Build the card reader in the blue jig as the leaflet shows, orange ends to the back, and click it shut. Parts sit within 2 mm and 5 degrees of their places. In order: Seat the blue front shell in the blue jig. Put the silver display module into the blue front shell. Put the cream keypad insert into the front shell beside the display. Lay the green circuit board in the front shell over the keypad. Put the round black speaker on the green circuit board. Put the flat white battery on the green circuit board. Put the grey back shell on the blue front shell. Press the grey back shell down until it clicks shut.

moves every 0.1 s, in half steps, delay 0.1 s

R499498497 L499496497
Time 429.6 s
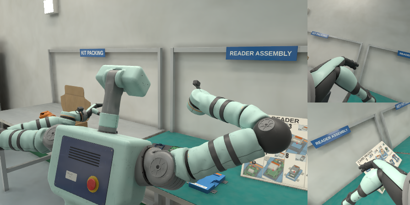C512 R559560512492532595600506506081t513490603i518589604m503590605e573557405 L439581573597523511500544410081t513510603i518411604m503411605e335596511

R499490496 L499490497
R498476495e490472492 L498478495e502504505
R496460492503500499500e483446488 L496462492503500499500e502504507
R494448492e478428484 L496448492e503488510
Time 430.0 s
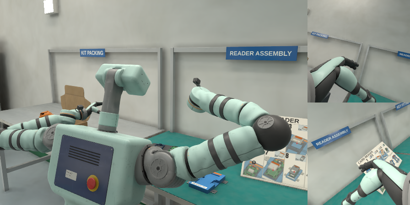C512 R559557512492531595600506506081t513490603i518589604m503590605e572555405 L439577573597523511500544410081t513510603i518411604m503411605e335596511

R496444494e474422484 L496442494e504478512
R499454496e476430490 L496454499e505478510
R503460499e478432490 L500460500e504478508
R502462501e475428491 L502460501e504476508
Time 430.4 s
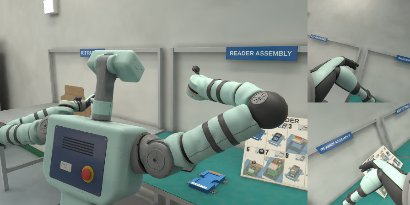C512 R558545511492531595600506506081t513490603i518589604m503590605e566536400 L439565572597522511500545411081t513510603i518411604m503411605e335591513

R501462498e475430491 L500462500e504476506
R499460497e475430493 L499460497e505476504
R501462498e474430495 L499460497e507476505
R503464499e473430497 L500462500e507478505
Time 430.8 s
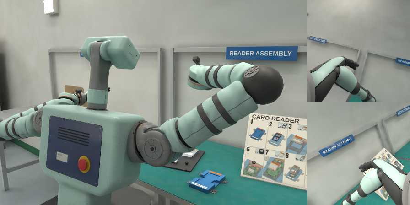C512 R558537511492531595600506506081t513490603i518589604m503590605e562524399 L439558572597522511500545411081t513510603i518411604m503411605e336587514

R502466501e473430499 L502466501e509482505
R502474501e476432502 L502472501e510488501
R502488501497500501500e482450504 L502486501497500501500e511500500
Re490478505 Le508508501
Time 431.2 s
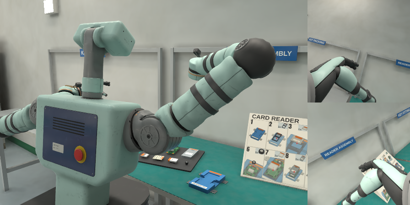C512 R559531512492531595600506506081t513490603i518589604m503590605e556509398 L439551573597522511500544410081t513510603i518411604m503411605e338583515

hold
L500496500
R501494498
hold
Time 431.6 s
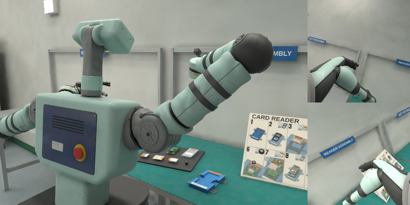C512 R559532512492532594600507506081t513490603i518589604m503590605e555506399 L439552573597523511500544410081t513510603i518411604m503411605e339584515

B501503500
B504511500
B507523500
B510534500
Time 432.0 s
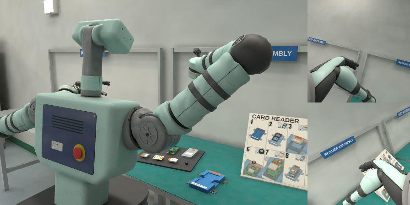C512 R558532513492531595600507506081t513490603i518589604m503590605e554506400 L438551574597523511500544410081t513510603i518411604m503411605e338584516

B513543501
B516551501
B517556500
B518559500
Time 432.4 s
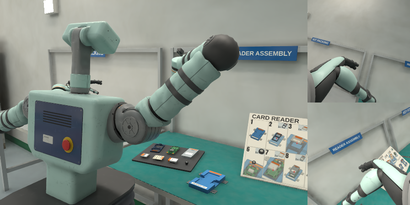C512 R541532534492532594600506507081t513490603i518589604m503590605e537506420 L421552594597523511500544410081t513510603i518411604m503411605e321584536

B519561501
B519560501
B518556500
B516551500
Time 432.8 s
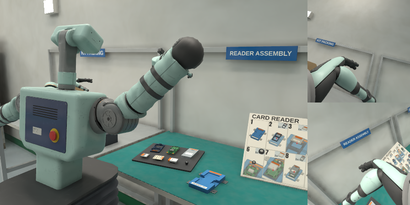C512 R523532555492532594600506507081t513490603i518589604m503590605e519506441 L403552616597523511501543410081t513510603i518411604m503411605e303584557

B513544500
B511536500
B508525501
B504514501
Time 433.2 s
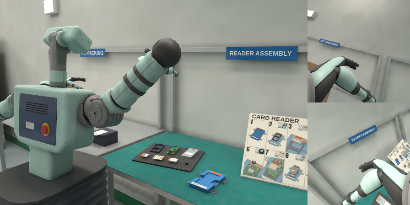C512 R512532567492532594600506507081t513490603i518589604m503590605e510507452 L392552628597522511501543410081t513510603i518411604m503411605e294584568

hold
hold
hold
hold
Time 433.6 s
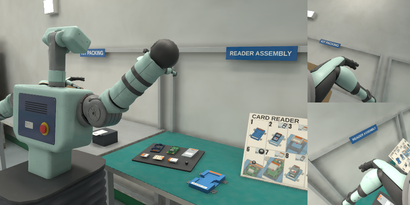C512 R512532568491531595600507507081t513490603i518589604m503590605e508507455 L392551628597523512500544410081t513510603i518411604m503411605e291584570

hold
hold
hold
hold
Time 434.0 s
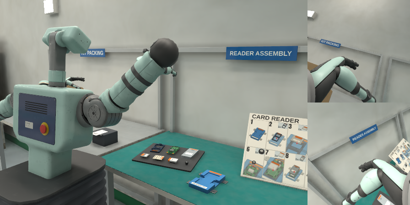C512 R511532569491532594600506507081t513490603i518589604m503590605e507506455 L391552629597523512501543410081t513510603i518411604m503411605e291584570

hold
hold
Ri499500500m500490501
Ri497500500m500463490
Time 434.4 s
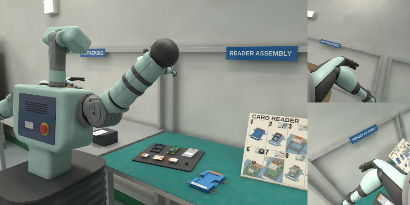C512 R511532568491532594600506507081t513490603i518589604m503589605e507506455 L391552629597523512501544410081t513510603i518411604m503411605e291584570

Ri496500500m501450470
Ri496500500m502462462
Rm502482470
hold
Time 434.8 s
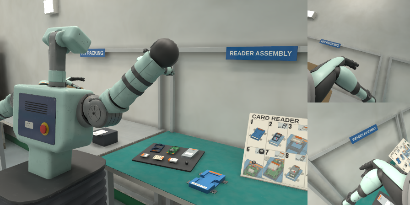C512 R511532569491532594600506507062t513490603i514589604m505539574e507506455 L391552629597523512501544410081t513510603i518411604m503411605e291584570

Rm500498494
Rm500500495
R501498496
R508498494501504504500m500500498
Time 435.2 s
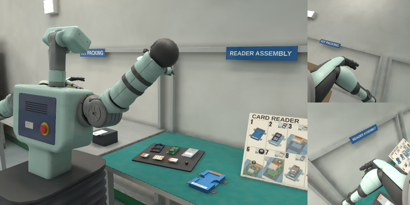C512 R511532568491532594600506507060t513489603i513588604m505537563e508506455 L391552629597523512501544410081t513510603i518411604m503411605e291584570

R524500487504508514500e503506492
R541506478507514523500e508514484
R557512471509520535500e512522477
R569518465511524546500e514528473
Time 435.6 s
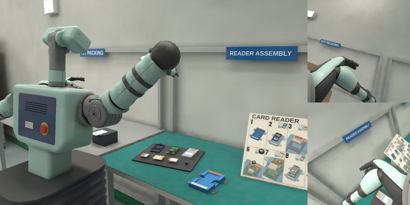C512 R520533565496527596597524498060t513489603i513588604m505537562e509510452 L391552629597523512501544410081t513510603i518411604m503411605e291584570

R577530461514528558500e519536471
R578544459515530567500e523544472
R575558462518532576500e526552475
R564574469521532586500e529560483
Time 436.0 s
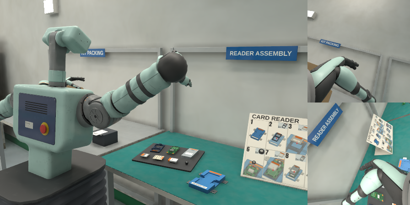C512 R535541558505517598576563485060t513489603i513588604m505537562e513517447 L391552629597523512501544410081t513510603i518411604m503411605e291584570

R549590481522532595500e533568490
R529602497520530600500e537572504
R505610515516526605500e540578520
R479612537511524608500e542578538
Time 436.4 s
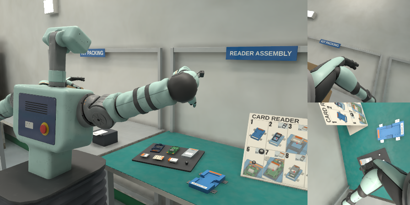C512 R545565557519511598499599489060t513489603i513588604m505537562e523536446 L391552629597523512501544410081t513510603i518411604m503411605e291584570

R456612554506522610500e540572556
R432606567499518608500e538564573
R414598576490516602500e531554587
R401586578480514593500e523536597
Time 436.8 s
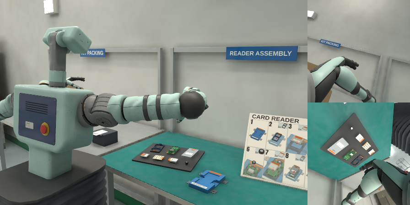C512 R531590572518529594425566495060t513489603i513588604m505537562e531550462 L391552629597523512501544410081t513510603i518411604m503411605e291584570

R396578574471512583500e515522609
R396568568466512573500e506508610
R404560558462514561500e497492613
R420552548458516547500e488480608
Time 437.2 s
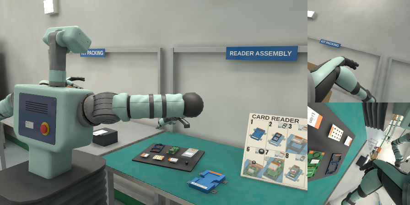C512 R511605586505554584402519494060t513489603i513588604m505537562e532553480 L391552629597523512501544410081t513510603i518411604m503411605e291584570

R437542540458518534500e480470601
R455536531460522524500e475464591
R474528525462524517500e470458581
R490520522468522508500e467458571
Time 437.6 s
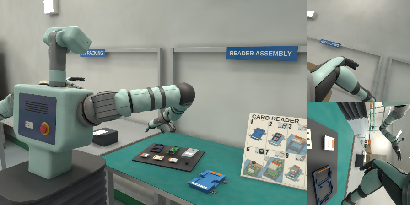C512 R498617595500580560401493510060t513489603i513588604m505537562e527545506 L391552629597523512501544410081t513510603i518411604m503411605e291584570

R502510518474522502500e466458560
R510504514480520497500e468462548
R514496513486518497500e472468539
R514494509491516497500e476476532
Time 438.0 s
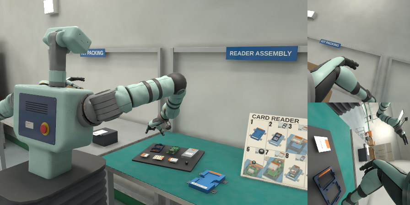C512 R500619598508589545404496526060t513489603i513588604m505537562e520536516 L391552629597523512501544410081t513510603i518411604m503411605e291584570

R513494506493512495500
R508494503
R503498499498502499500
hold
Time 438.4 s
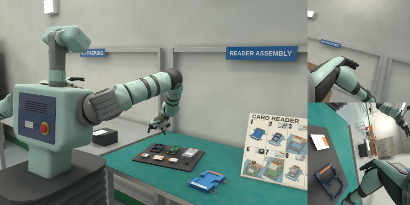C512 R502618600513590542405499531060t513489603i513588604m505537562e518533519 L391552629597523512501544410081t513510603i518411604m503411605e291584570

hold
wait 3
R499494496
hold
R499494496
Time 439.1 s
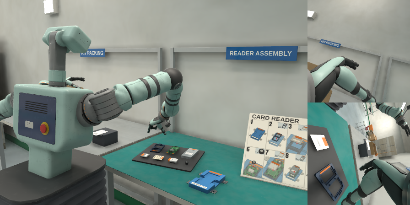C512 R501618599513590541405499531060t513489603i513588604m505537562e517533519 L391552629597523512501544410081t513510603i518411604m503411605e291584570

hold
hold
hold
R498498489500490500500t500505501i500495501
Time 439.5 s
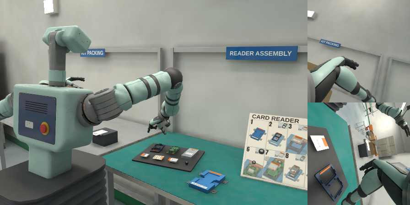C512 R501618599513590541405499531060t513489603i513588604m505537562e517533518 L391552629597523512501544410081t513510603i518411604m503411605e291584570

R494500475497474501500
R489502458494452500500t500505501i500495501
R485504446489430500500t500506501i500499500
R484506443487418500500t500522502i500484501m500500498e491526525
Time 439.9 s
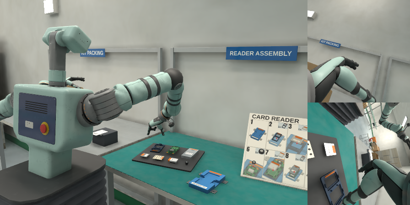C512 R499618593501591541400500505051t513495604i513579607m505537562e518533518 L391552629597523512501544410081t513510603i518411604m503411605e291584570

R486506449488416498500t500503500i500502498m500500501e481524536
R487506457487414495500t500514501i500493501m500500499e472526543
R488504466488414492500t500491498i500514497m500500501e466526550
R490508473491416490500t500500499i500504499e456524559
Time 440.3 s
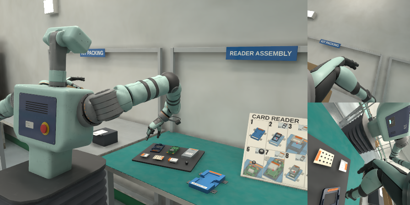C512 R496620582482595526417500444035t513507606i513572608m505536562e514538525 L391552629597523512501544410081t513510603i518411604m503411605e291584570

R491504482491416490500t501514499i501487500m500500498e451522557
R494504492491414488500t500496499i500503499m500500501e444522557
R497506497494414487500t500491499m500500501e445516549
R500506506498414487500
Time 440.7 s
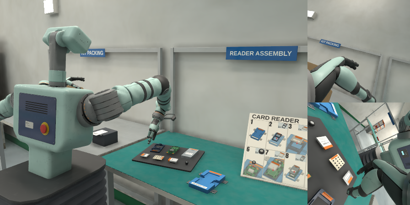C512 R495622579478597507468499405034t513508605i513573607m505536562e505542536 L391552629597523512501544410081t513510603i518411604m503411605e291584570

R504504514500416487500e446506538
R505504521501416485500e451506532
R507506528503414486500
R511506536506414487500
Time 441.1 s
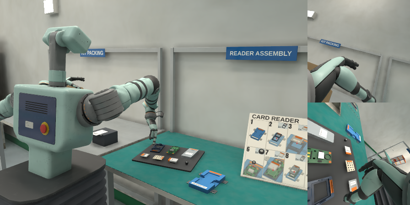C512 R496624583488599495538499408048t513498604i513581606m505536563e491543545 L391552629597523512501544410081t513510603i518411604m503411605e291584570

R515506543508414488500
R516504550508416490500
R517506555510420491500
R517506548511434493500
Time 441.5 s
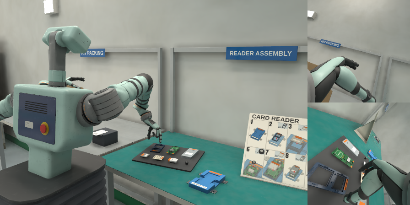C512 R500626595499600496585499448048t513498604i513581606m505536563e486541547 L391552629597523512501544410081t513510603i518411604m503411605e291584570

R513504536508452496500
R507504522505472498500
R504506508
R502506501502498501500
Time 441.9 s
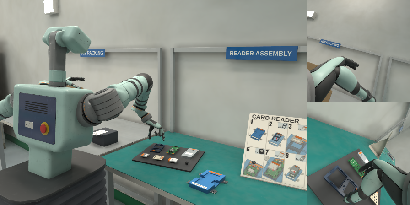C512 R502627600501600499595499469048t513498604i513581606m505536563e486541547 L391552629597523512501544410081t513510603i518411604m503411605e291584570

R501504498
hold
R499498497
hold
hold
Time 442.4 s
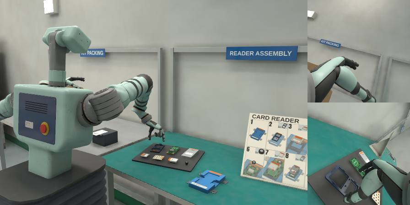C512 R502629601501600500595499469048t513498604i513581606m505536563e486542547 L391552629597523512501544410081t513510603i518411604m503411605e291584570

R501498496
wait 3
R503510499
R506522500
R508532501
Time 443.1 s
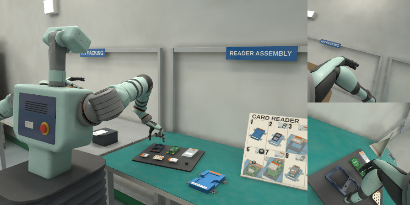C512 R502630601501600500595499469048t513498604i513581606m505536563e486543547 L391552629597523512501544410081t513510603i518411604m503411605e291584570

R506536502e503548503
R503534499e506546502
R501526496500500500500
R501516498
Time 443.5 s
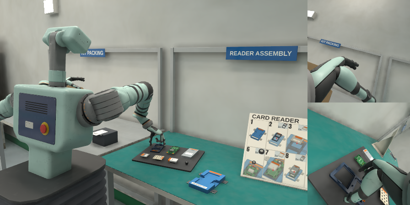C512 R503639601501600499595499469048t513498604i513581606m505536563e487553548 L391552629597523512501544410081t513510603i518411604m503411605e291584570

R501508498
R499504496
hold
hold
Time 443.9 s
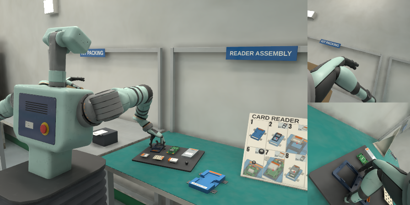C512 R503641602501600500595499469048t513498604i513581606m505536563e486554548 L391552629597523512501544410081t513510603i518411604m503411605e291584570

R501498498
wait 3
R501500498
Rt500500501
R499500496t500501501
hold
Ri500499500
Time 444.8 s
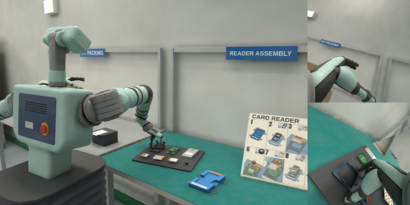C512 R503641602501600500595499469048t513498605i513581606m505536563e486554548 L391552629597523512501544410081t513510603i518411604m503411605e291584570

Rt500507501i500493501m500500499
Rt500514501i500486501m500500497
Rt500518500i500483501
Rm500500497
Rt500514499i501489499m500500497
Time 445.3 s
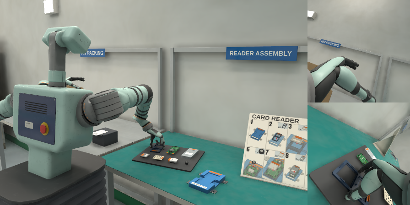C512 R503640602501600500595499469038t513504606i512573606m505537560e486554548 L391552629597523512501544410081t513510603i518411604m503411605e291584570

Ri501489499
Rt501512499i502488499m500500497
Rt501514499i501487499
R501500498t501515498i501486498m500500497
R501496498
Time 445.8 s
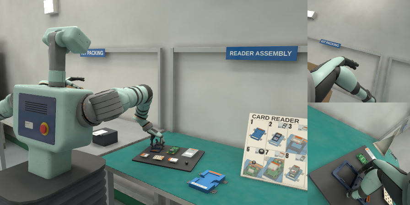C512 R503640602501600500595499469034t513507605i513571606m505537556e486554548 L391552629597523512501544410081t513510603i518411604m503411605e291584570

Rt501516498i501485498m500500498
hold
hold
R499482496m500501499
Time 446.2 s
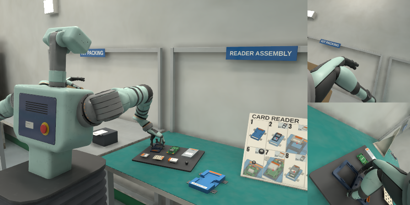C512 R503640602501600500595499469034t513507605i512571605m505537554e486554548 L391552629597523512501544410081t513510603i518411604m503411605e291584570

R500468494501502498500
R509452480506516494500
R518440462515536488500
R529450440524558485500
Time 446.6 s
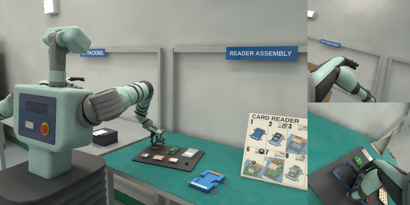C512 R505633599504600503592497460034t513507605i512571605m505538553e489544546 L391552629597523512501544410081t513510603i518411604m503411605e291584570

R538466422532576486500
R543476413536586489500
R544482411535588495500
R543486413537584504500
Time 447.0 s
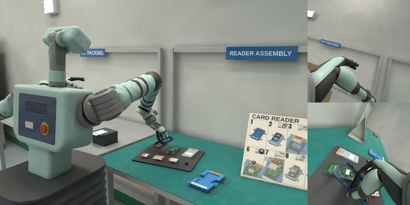C512 R512626586518596519562504422034t513507605i512571605m505538553e499538539 L391552629597523512501544410081t513510603i518411604m503411605e291584570

R543488413537582511500
R545492412533582516500
R545492414531582519500
R545494414531580526500
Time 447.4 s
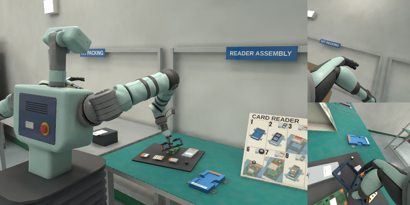C512 R523624566529591531496533406034t513507605i512571605m505538553e521535513 L391552629597523512501544410081t513510603i518411604m503411605e291584570

R547498415530578529500
R547500415525576532500
R546500416522576535500
R545502418518578538500
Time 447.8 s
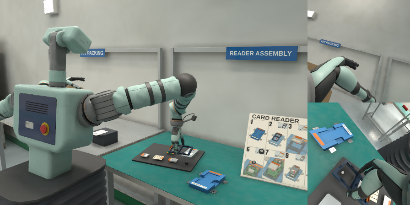C512 R533624548527590533437543435034t513507605i512571605m505538553e530538485 L391552629597523512501544410081t513510603i518411604m503411605e291584570

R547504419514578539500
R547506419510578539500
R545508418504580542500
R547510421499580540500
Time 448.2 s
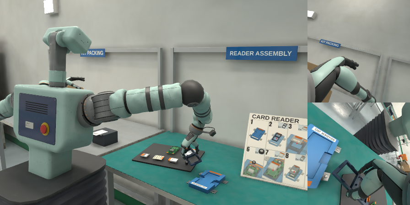C512 R542625532519594529405525481034t513507605i512571605m505538553e531541469 L391552629597523512501544410081t513510603i518411604m503411605e291584570

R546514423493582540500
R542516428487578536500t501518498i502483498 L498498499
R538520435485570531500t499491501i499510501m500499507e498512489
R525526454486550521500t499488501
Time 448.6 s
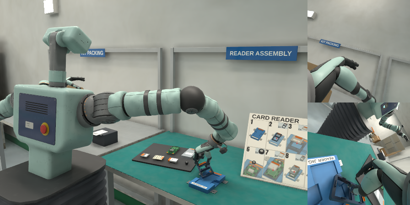C512 R553629513502599514412495547011t514523603i514555604m505538553e530545459 L391552629597523512501544410081t513510603i518411604m503411605e291584570

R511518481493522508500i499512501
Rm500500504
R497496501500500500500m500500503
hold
